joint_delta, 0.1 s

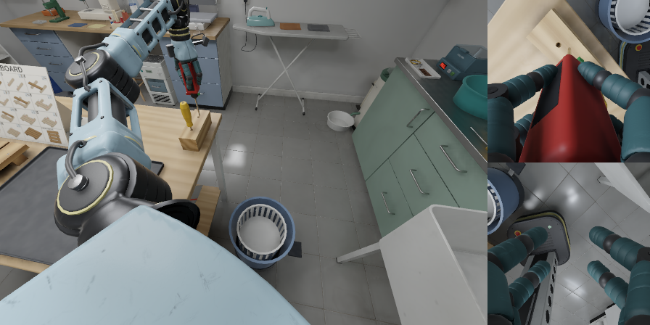R joints 85 81 -80 123 -88 94 -36, 389 -316 151, 0 0 -100, -20 -98 0, 36, tips 19 -26 131, 19 26 131, -19 26 131, -19 -26 131. L joints 104 77 -86 56 -97 108 -120, 419 625 234, -2 -2 -100, -16 -99 2, 15, tips 22 15 129, 19 -16 130, -19 -15 129, -19 18 130. Torso joints 740. Base. Head 44 52. Camera 107 55 554, 44 43 -78, 70 -71 0

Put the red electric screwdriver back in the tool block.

R500501500501500500499501i500500500m500500500r500500500 L506484501448476493436485t496470482i499544467m499543465r500454465 B500500500 E500500
